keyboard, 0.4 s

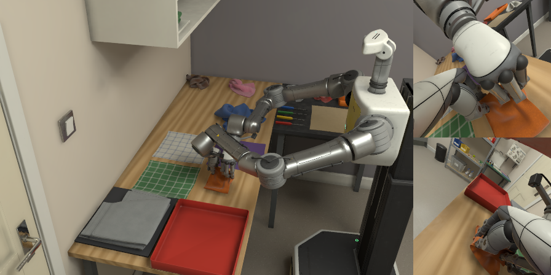R 111 1135 1514, 0 100 -1, -36 -1 -93, 0, tips 17 41 135, 25 56 136, 5 56 135, -12 53 132. L 36 1136 1550, 0 100 1, -35 1 -94, 0, tips 16 -36 134, 27 -48 133, 5 -51 135, -11 -51 132. Base. Camera 1195, 0 53 85, 100 0 0

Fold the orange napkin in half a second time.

R> r3 L> a1 r2
